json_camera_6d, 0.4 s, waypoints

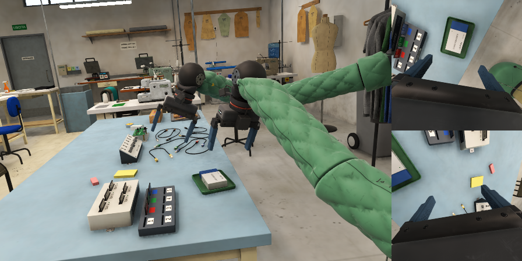R -88 10 955, -36 92 19, -93 -32 -20, 110. L 100 44 811, -18 87 47, 94 2 33, 110. Camera 404, -8 -96 -26
{"right": {"position": [-0.088, 0.010, 0.955], "rotation": [0.121, 0.244, -0.962, -0.927, -0.320, -0.197], "gripper": 0.110}, "left": {"position": [0.100, 0.044, 0.811], "rotation": [-0.273, -0.499, 0.823, 0.945, 0.020, 0.326], "gripper": 0.110}}

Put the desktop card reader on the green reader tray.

{"done": true}
